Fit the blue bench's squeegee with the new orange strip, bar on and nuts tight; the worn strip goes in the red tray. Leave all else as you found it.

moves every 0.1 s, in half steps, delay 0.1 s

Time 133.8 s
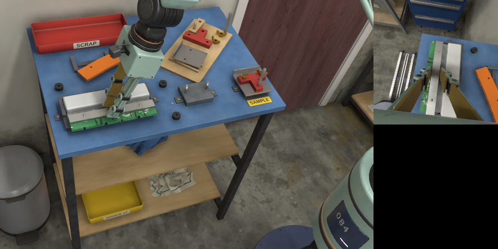C549 R481731451469594488463500593032e572556435

hold
R500500500500500500490
hold
hold
hold
hold
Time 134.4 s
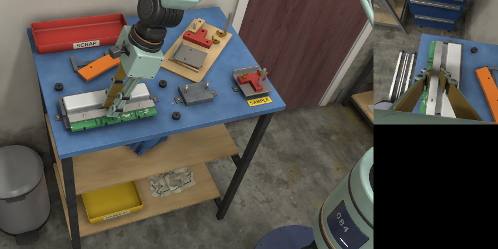C549 R481731451469594488463500593027e572556435

R500500500500500500493
R500500500500500500504
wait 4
R500496500
R500490500
R500482500
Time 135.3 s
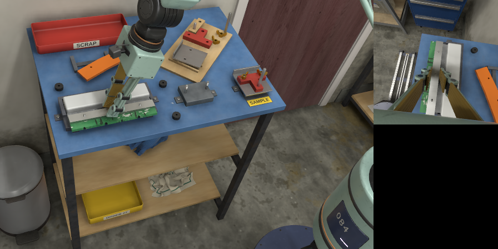C549 R481730451469594488463500593027e572555434

R501478502
R501470513499498498500
R500466530500496500500
R499470557500492500500
R498482580500490500500
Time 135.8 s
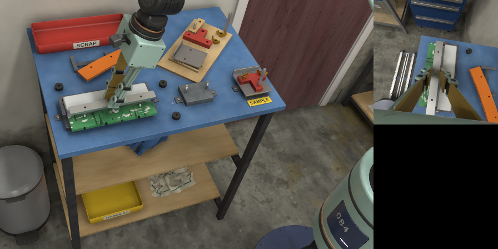C549 R481722457470594487460500592027e576553437

R497494596498490501500
R499498601498490501500
R499500601501490502500
R497500597503490501500
R497508582503492501500
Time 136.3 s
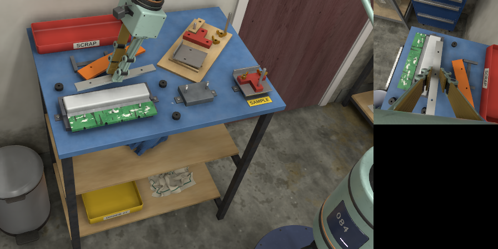C549 R481722483472594482450502587027e577560453

R498520564503494501500
R500540535503494503500
R499556513
R500560500
R500552500
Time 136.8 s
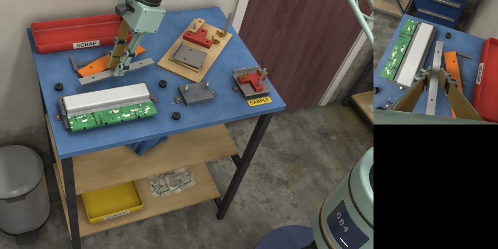C549 R480733492472594482447501585027e573569461

R502534499
R500522500
R501510497
R500506500
R500504500
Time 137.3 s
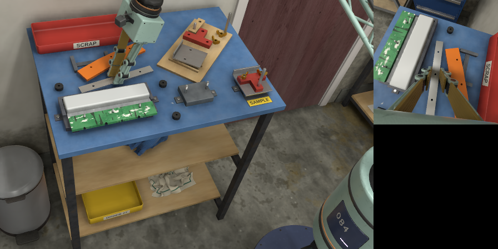C549 R480739492472594482447500585027e571572462

hold
hold
R500502500500500500510
R500502500500500500508
hold
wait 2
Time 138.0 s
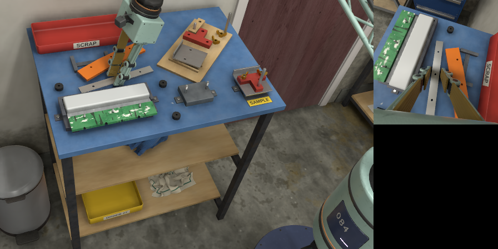C549 R480739492472594482447500585035e571572462

hold
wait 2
R500488500
R502474499
R501450497500502500500
R501436493500504500505
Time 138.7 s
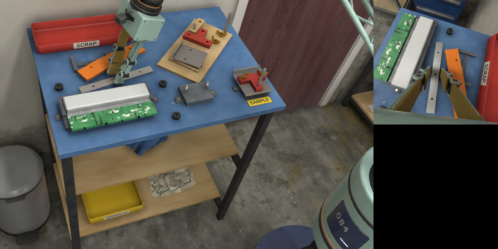C549 R481734492471594483447500585035e573569461

R500434471500506500500
R501446447500508500500
R502468420500508500500
R503486404498510501507
R503496398498510501500
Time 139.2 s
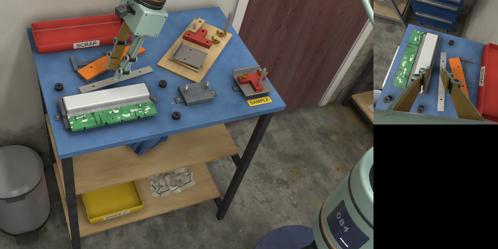C549 R481722476469594485454499589048e578557448

R505498397497510499505
R504498400497508499500
R502502407498508501500
R501508429498506501500
R502514451
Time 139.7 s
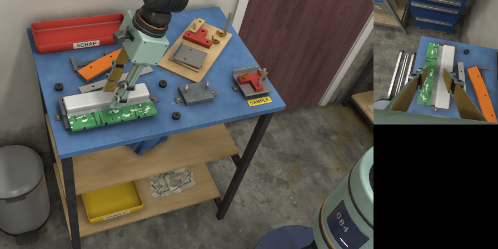C549 R482722452467594488462499592053e577551433

R502516475
R500514491497500499500
hold
hold
hold
